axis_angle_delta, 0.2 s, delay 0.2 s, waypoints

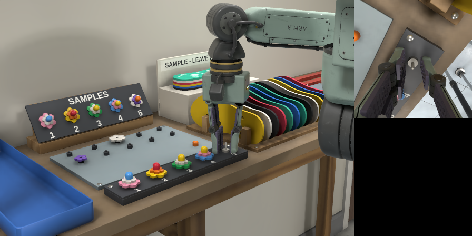R 555 -42 26, 1 0 -100, -85 -53 0, 21. Base. Camera -98 581 357, 76 -58 -29, -61 -79 -3

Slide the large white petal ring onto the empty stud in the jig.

position: 0.2 0.1 1.6; rotation: 0.23 0.97 0.04 0.1; gripper: 2.2
base: 0.0 0.0 0.0
